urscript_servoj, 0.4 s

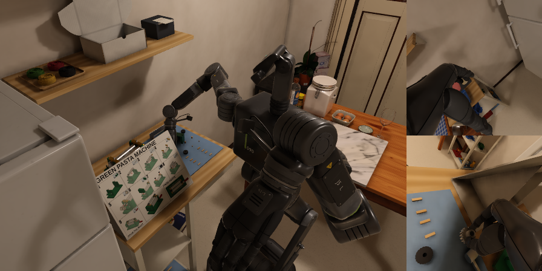R joints 90 125 -125 103 127 -50 -96, 126 -512 65, 0 1 -100, 66 75 0, 6, tips 15 30 124, 16 58 126, 6 45 66, -10 41 59, -21 41 53. L joints 114 36 -48 63 63 -114 17, 513 322 622, 0 0 -100, -100 0 0, 96, tips 15 12 123, 21 -106 124, 4 -106 125, -13 -107 122, -28 -104 102. Torso joints 361. Base. Camera 746 514 1090, -50 -62 -61, -77 63 -2
servoj([1.5729, 2.1733, -2.1783, 1.8012, 2.2220, -0.8811, -1.6711]) # right
rq_move(239) # right
set_thumb([0.015, 0.030, 0.124]) # right
set_index([0.016, 0.058, 0.126]) # right
set_middle([0.006, 0.045, 0.066]) # right
set_ring([-0.010, 0.041, 0.059]) # right
set_little([-0.021, 0.041, 0.053]) # right
servoj([1.9823, 0.6265, -0.8398, 1.0961, 1.0941, -1.9812, 0.2944]) # left
rq_move(0) # left
set_thumb([0.015, 0.012, 0.123]) # left
set_index([0.021, -0.106, 0.124]) # left
set_middle([0.004, -0.106, 0.125]) # left
set_ring([-0.013, -0.107, 0.122]) # left
set_little([-0.028, -0.104, 0.102]) # left
set_torso([0.361])
set_base([0.000, 0.000, 0.0000])

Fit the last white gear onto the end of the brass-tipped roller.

servoj([1.5687, 2.1738, -2.1663, 1.8009, 2.2232, -0.8898, -1.6664]) # right
rq_move(255) # right
set_thumb([0.016, 0.038, 0.122]) # right
set_index([0.017, 0.049, 0.123]) # right
set_middle([0.006, 0.044, 0.065]) # right
set_ring([-0.011, 0.042, 0.058]) # right
set_little([-0.021, 0.041, 0.052]) # right
